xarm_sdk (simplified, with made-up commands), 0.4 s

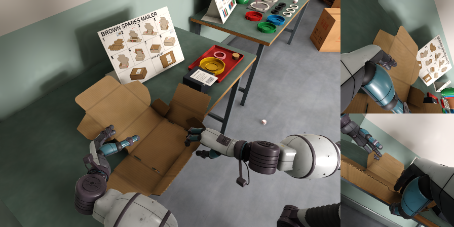R 510 43 832, 58 1 -82, 82 2 58, 35, tips 21 30 153, 30 86 154, 6 86 155. L 736 188 888, -3 -99 -12, -94 -1 35, 119, tips 22 13 152, 30 -128 154, 5 -130 154. Base. Camera 296 481 1540, 41 -54 -74, -80 -60 0
right.set_servo_cartesian([509.6, 43.3, 831.8, 144.7, 0.2, 91.3])
right.set_gripper_position(250)
right.move_thumb(21.5, 30.2, 153.1)
right.move_index(29.6, 85.5, 154.2)
right.move_middle(6.0, 85.7, 154.5)
left.set_servo_cartesian([736.3, 187.6, 888.4, 109.4, -68.5, -19.8])
left.set_gripper_position(850)
left.move_thumb(21.9, 13.5, 151.7)
left.move_index(30.0, -128.1, 154.1)
left.move_middle(5.3, -129.8, 154.3)
base.move(0.0, 0.0, 0.0)

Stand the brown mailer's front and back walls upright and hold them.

right.set_servo_cartesian([509.3, 43.4, 831.6, 144.7, 0.3, 91.3])
right.set_gripper_position(249)
right.move_thumb(21.7, 30.6, 153.4)
right.move_index(29.5, 85.6, 154.2)
right.move_middle(6.0, 85.6, 154.5)
left.set_servo_cartesian([736.7, 186.6, 886.7, 109.4, -68.5, -19.3])
left.set_gripper_position(849)
left.move_thumb(21.9, 13.1, 152.2)
left.move_index(30.0, -129.8, 153.8)
left.move_middle(5.4, -130.0, 154.2)
base.move(-0.1, 0.0, 0.0)
